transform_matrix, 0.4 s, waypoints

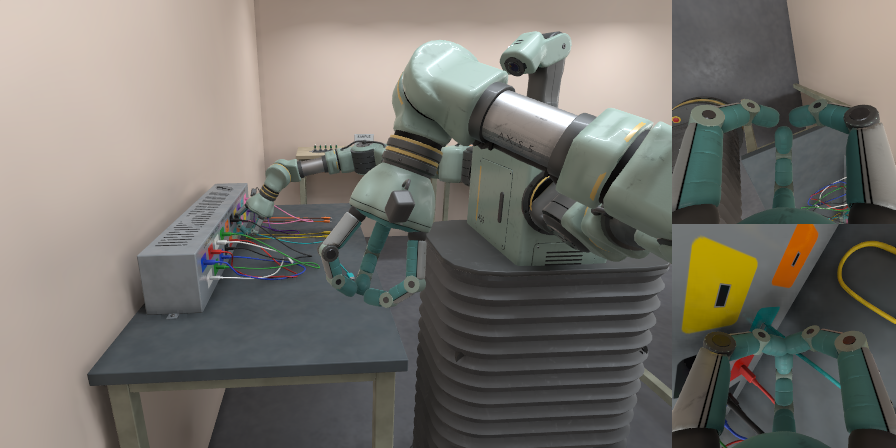R 713 -499 47, 56 -1 -83, -83 2 -56, 0, tips 0 -4 131, 7 4 132, -7 4 132. L 418 410 270, 36 13 -93, 87 32 38, 12, tips 0 14 132, 12 -7 132, -12 -7 133. Base. Camera 458 829 487, -4 -95 -30, -100 4 -2
right matrix: -0.027 -0.831 0.556 0.713 -1.000 0.023 -0.014 -0.499 -0.001 -0.556 -0.831 0.047; gripper: 0.000; thumb: 0.000 -0.004 0.131; index: 0.007 0.004 0.132; middle: -0.007 0.004 0.132
left matrix: -0.344 0.869 0.357 0.418 0.939 0.320 0.126 0.410 -0.005 0.378 -0.926 0.270; gripper: 0.012; thumb: 0.000 0.014 0.132; index: 0.012 -0.007 0.132; middle: -0.012 -0.007 0.133
base: 0.000 0.000 0.000

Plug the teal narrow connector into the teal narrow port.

right matrix: -0.033 -0.831 0.555 0.721 -0.999 0.027 -0.018 -0.497 0.000 -0.555 -0.832 0.049; gripper: 0.016; thumb: 0.000 0.012 0.117; index: -0.017 -0.009 0.108; middle: 0.017 -0.010 0.108
left matrix: -0.344 0.869 0.355 0.419 0.939 0.320 0.126 0.409 -0.005 0.377 -0.926 0.269; gripper: 0.013; thumb: 0.000 0.014 0.133; index: 0.012 -0.007 0.133
